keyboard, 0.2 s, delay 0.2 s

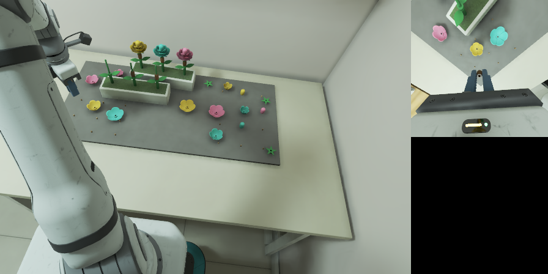R -351 602 533, 0 100 0, 70 0 -72, 13. Base. Camera 738, 7 84 54, 100 -8 0

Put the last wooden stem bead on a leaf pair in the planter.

> d23 r23 w32 x3
